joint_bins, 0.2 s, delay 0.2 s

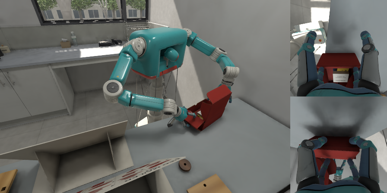R joints 30 60 -51 104 93 -39 -96, 429 -199 60, 22 70 -68, -61 64 47, 77, tips 0 -46 123, 43 0 123, 0 44 123, -43 0 123. L joints 64 27 -63 77 -111 88 94, 499 104 81, 0 -3 -100, 81 58 -2, 126, tips 0 73 123, 73 0 123, 0 -73 123, -73 0 123. Torso joints 496. Base. Camera 676 -798 630, -59 57 -57, 69 72 0

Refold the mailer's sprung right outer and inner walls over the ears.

128 127 126 135 105 132 150 152 128 128 128 128 128 128 128 128 128 128 128 128 128 128 128 128 128 128 128 236 128 128 128 128 128 128 128 128 128 128 128 128 128 128 128 128
